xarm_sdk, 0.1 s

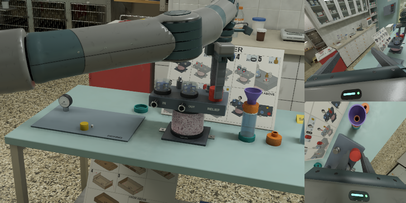R 695 -577 178, 0 0 -100, -86 -51 0, 42. L 601 182 443, 83 -51 -20, -55 -82 -17, 128. Base. Camera -390 -825 575, 85 37 -37, 41 -91 3
right.set_servo_cartesian([694.6, -576.9, 177.6, 180.0, 0.1, -59.0])
right.set_gripper_position(278)
left.set_servo_cartesian([601.5, 182.1, 442.7, -139.8, -74.6, -73.0])
left.set_gripper_position(850)
base.move(0.0, 0.0, 0.0)

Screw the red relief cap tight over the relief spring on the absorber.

right.set_servo_cartesian([694.7, -577.4, 177.6, 179.9, 0.1, -59.8])
right.set_gripper_position(226)
left.set_servo_cartesian([601.5, 182.0, 442.7, -139.8, -74.6, -73.0])
base.move(-0.1, 0.0, 0.0)
